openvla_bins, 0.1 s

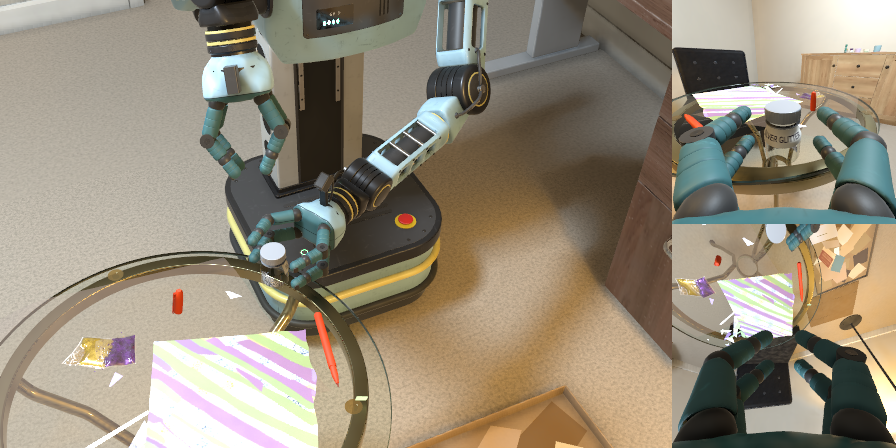R -104 -76 1044, 13 95 28, 99 -12 -5, 22, tips 19 -19 131, 19 19 131, -19 19 131, -19 -19 131. L -88 54 1267, -62 54 -57, -78 -43 45, 68, tips 19 42 131, 19 -42 131, -19 -42 131, -19 42 131. Camera 1550, 0 -72 -69

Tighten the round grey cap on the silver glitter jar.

128 132 138 135 120 126 67 128 123 128 128 133 128 128 133 128 128 123 128 128 128 128 128 128 128 171 128 132 128 128 124 128 128 124 128 128 132 128
